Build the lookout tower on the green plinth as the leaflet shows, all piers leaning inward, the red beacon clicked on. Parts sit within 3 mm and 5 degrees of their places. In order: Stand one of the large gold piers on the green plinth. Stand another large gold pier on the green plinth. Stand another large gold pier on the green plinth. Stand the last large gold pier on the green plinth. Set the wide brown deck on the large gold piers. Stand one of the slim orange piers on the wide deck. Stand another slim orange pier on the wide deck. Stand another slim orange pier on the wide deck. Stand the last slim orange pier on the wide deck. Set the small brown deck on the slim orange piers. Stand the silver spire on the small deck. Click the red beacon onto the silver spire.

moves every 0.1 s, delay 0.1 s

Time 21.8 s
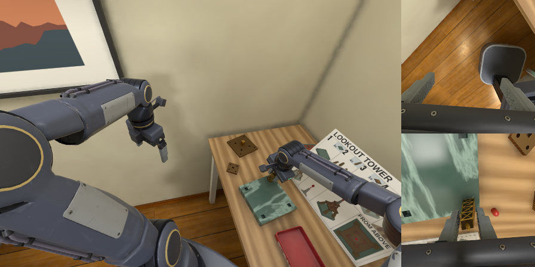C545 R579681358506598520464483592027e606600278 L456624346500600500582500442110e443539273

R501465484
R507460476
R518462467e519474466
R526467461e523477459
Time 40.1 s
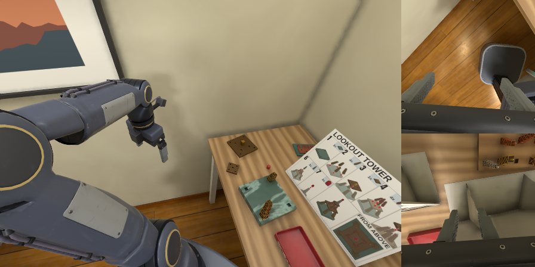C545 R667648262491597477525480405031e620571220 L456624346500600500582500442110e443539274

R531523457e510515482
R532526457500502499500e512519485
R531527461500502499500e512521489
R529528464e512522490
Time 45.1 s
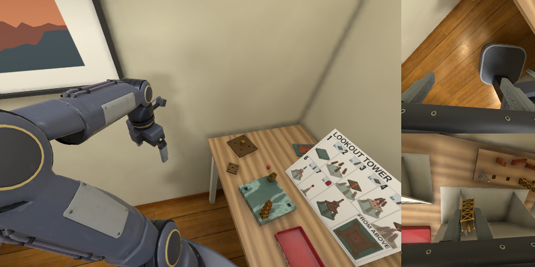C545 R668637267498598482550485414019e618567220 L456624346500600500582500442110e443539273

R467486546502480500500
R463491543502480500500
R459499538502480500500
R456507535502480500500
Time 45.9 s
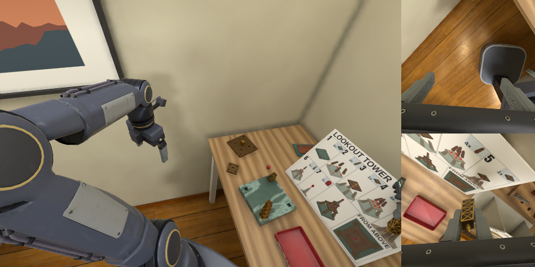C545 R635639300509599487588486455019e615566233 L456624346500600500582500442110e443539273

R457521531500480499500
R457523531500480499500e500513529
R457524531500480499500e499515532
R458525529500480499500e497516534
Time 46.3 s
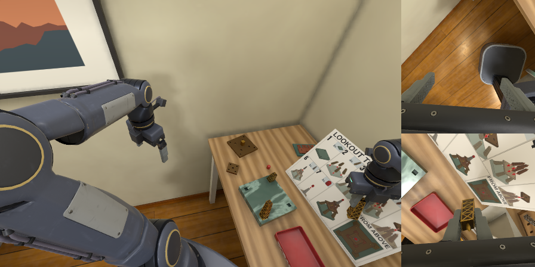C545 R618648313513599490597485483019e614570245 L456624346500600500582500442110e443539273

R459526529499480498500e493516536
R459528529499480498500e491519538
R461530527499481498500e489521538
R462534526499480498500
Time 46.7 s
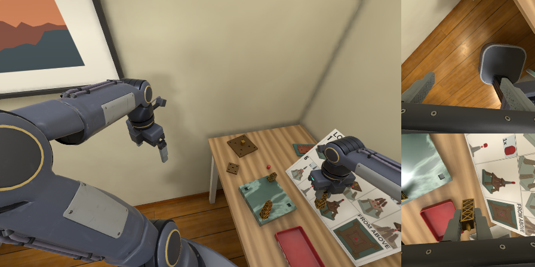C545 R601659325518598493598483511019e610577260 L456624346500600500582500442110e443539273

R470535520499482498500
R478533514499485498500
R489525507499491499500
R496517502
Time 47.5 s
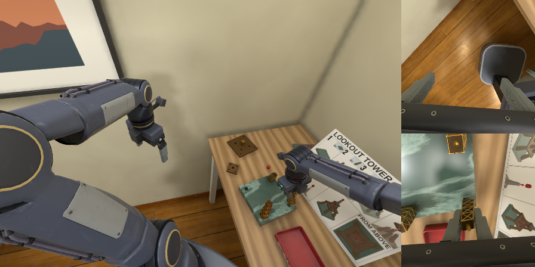C545 R589677334523597495591480536019e606586272 L456624346500600500582500442110e443539273

hold
R500501499
R500504499500500501500
R500506499
R500506498
R500505498
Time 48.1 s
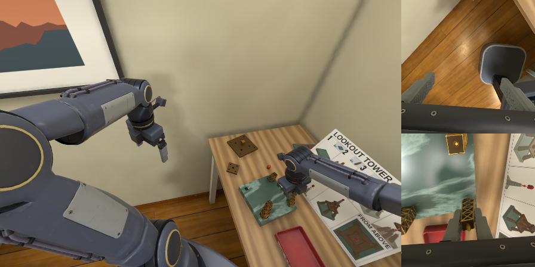C545 R589679334522598495592481536019e606588273 L456624346500600500582500442110e443539273

R500505499
R500505500e502507502
R500505500
R500505499
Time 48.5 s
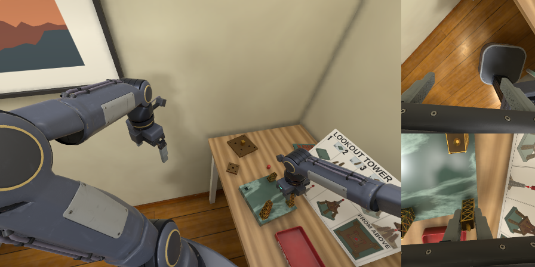C545 R589681333522597495592481536019e607590273 L456624346500600500582500442110e443539273

R500505499
hold
hold
R500501499500500500510
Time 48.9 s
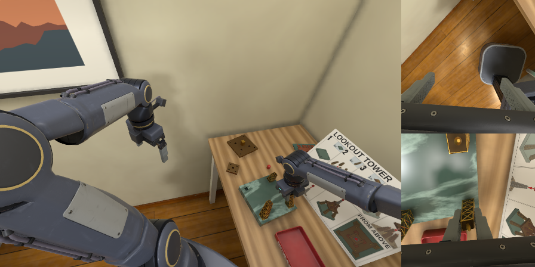C545 R589683334522597495592481536019e607590274 L456624346500600500582500442110e443539273

R500501499500500500508
hold
hold
R499496499
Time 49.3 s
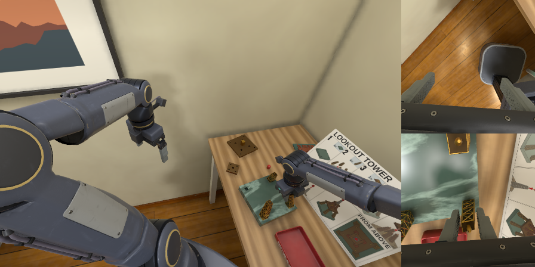C545 R589683333522597495592481536027e607590274 L456624346500600500582500442110e443539273

R496485501
R495473500501500500538
R501462494
R510457484e508475476
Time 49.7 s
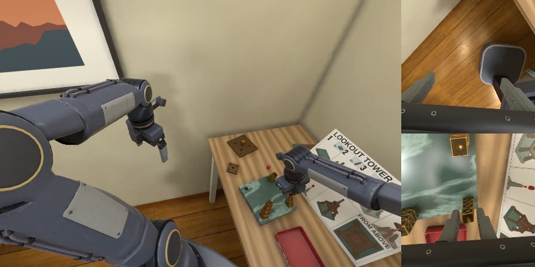C545 R588674333522597496592481536027e606584271 L456624346500600500582500442110e443539273

R523462474500501501500
R532469466500502501500
R536473462501502501500
R538473460e514479450
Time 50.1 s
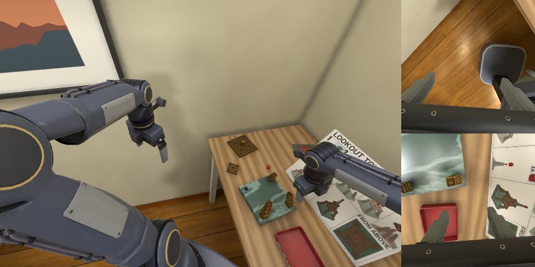C545 R600660321521598496592482534065e612574254 L456624346500600500582500442110e443539273

R537475461500501501500
R538476462500501501500
R539476461500501501500
R538476461500501501500
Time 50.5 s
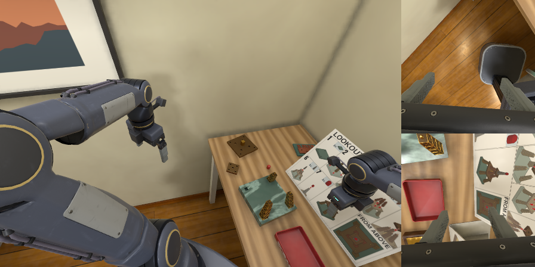C545 R616650305519598497593483532065e615566234 L456624346500600500582500442110e443539273

R538476461501501501500e495485456
R538477461501502501500e493487458
R539477460e490488462
R537477461500501501500e488488468
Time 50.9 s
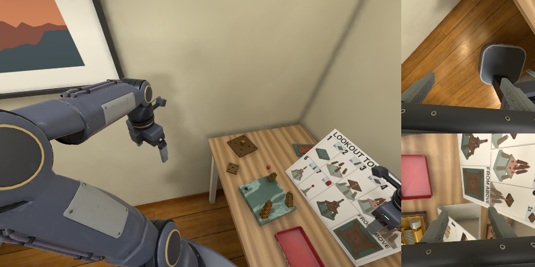C545 R631640290518598498594484530065e611560217 L456624346500600500582500442110e443539274

R536478462500501501500e487490472
R534480465e488492476
R536480463500501500500e489493479
R537480462501502500500e490494481
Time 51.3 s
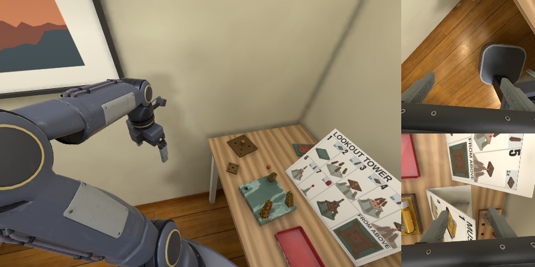C545 R647632275517599498594485530065e606556206 L456624346500600500582500442110e443539274

R539483460501502501500
R540487459
R539494457500501501500
R536500455
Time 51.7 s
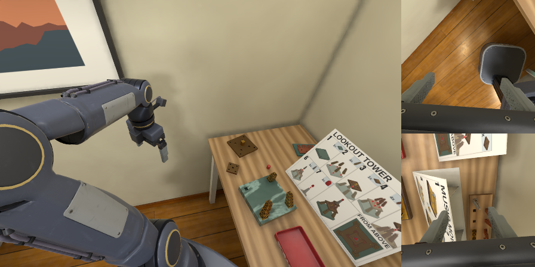C545 R663627259515599499595486528065e604556200 L456624346500600500582500442110e443539274

R534507453501501500500e503508484
R531512453501501500500
R528517451501502501500
R525521453
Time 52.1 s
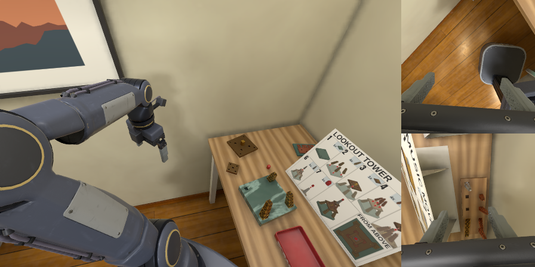C545 R676631239514599500596487526065e606559194 L456624346500600500582500442110e443539274

R523525453
R521528452500501500500
R520530452500502501500e510520481
R517531455
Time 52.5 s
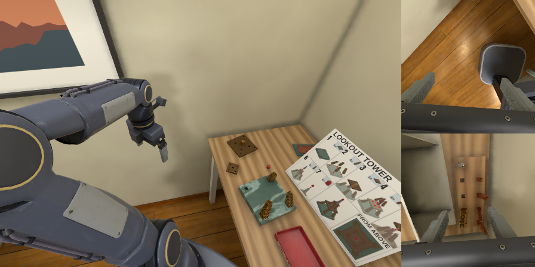C545 R686643220513599500596488524065e610566187 L456624346500600500582500442110e443539274

R516534455501501501500
R515533457501501500500
R513532461
R510532465500501500500
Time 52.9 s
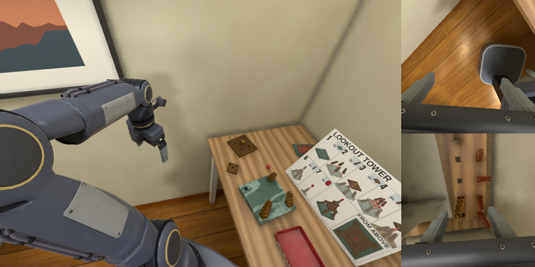C545 R692657202511599501597489523065e614575181 L456624346500600500582500442110e443539274

R507533470
R503531476
R500524487
R497515496
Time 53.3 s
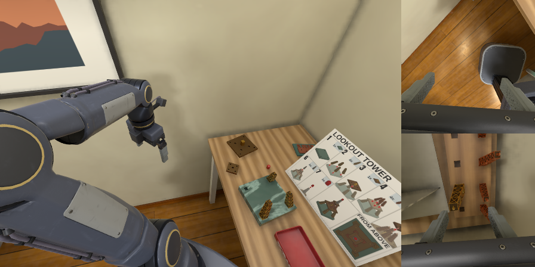C545 R694670193511599501597489522065e616583177 L456624346500600500582500442110e443539274

R497506500
R498501500
hold
hold
R495509501
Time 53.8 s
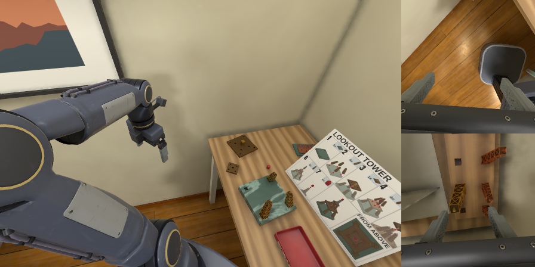C545 R694672193511599501597489522065e616584177 L456624346500600500582500442110e443539274

R492519501e500507495
R490527501e501510494
R491526502e502509496
R493520501e502506498
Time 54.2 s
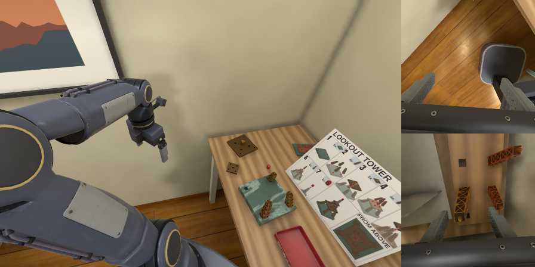C545 R691681193511599501597489522065e617587175 L456624346500600500582500442110e443539274

R495513501e501505498
R496506500
hold
hold
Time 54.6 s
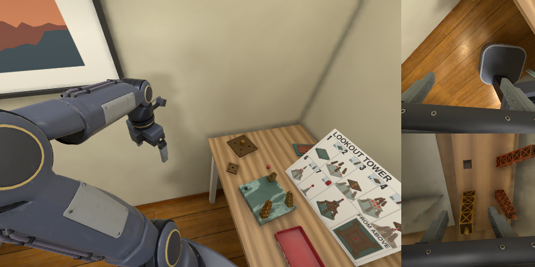C545 R690685193511599501597489522065e617588175 L456624346500600500582500442110e443539274

R500498500500500500460
R500499500500500500460
R499499500500500500460
hold
R499499500500501499460
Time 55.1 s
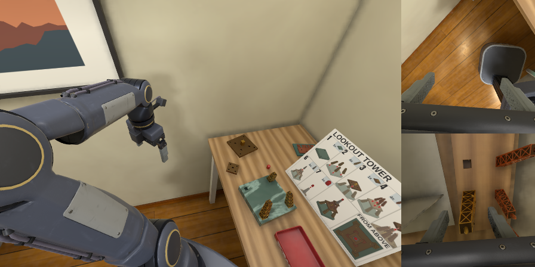C545 R690685193511599501597489522050e617588175 L456624346500600500582500442110e443539274

R499499500500500500460
R499499500500500500471
hold
R498498500
